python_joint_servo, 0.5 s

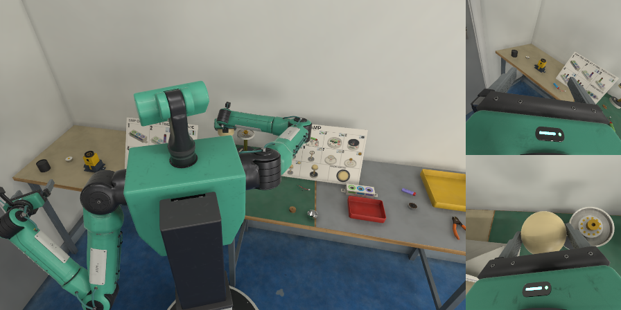R joints 74 41 -85 96 -143 70 74, 743 -234 1036, 66 -12 -74, -18 -98 0, 90. L joints -18 11 81 138 -96 78 -19, 293 562 1175, 98 5 -21, 9 -98 19, 110. Torso joints 751. Base. Camera -617 -19 1945, 77 -14 -62, -19 -98 -2
right.servo_j([1.286, 0.718, -1.477, 1.668, -2.491, 1.222, 1.285])
right.gripper.move(0.090)
left.servo_j([-0.309, 0.196, 1.415, 2.408, -1.682, 1.355, -0.327])
left.gripper.move(0.110)
torso.move(0.751)
base.move(0.000, 0.000, 0.000)

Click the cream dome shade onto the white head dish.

right.servo_j([1.294, 0.818, -1.471, 1.833, -2.511, 1.397, 1.456])
right.gripper.move(0.080)
left.servo_j([-0.308, 0.196, 1.412, 2.408, -1.685, 1.355, -0.328])
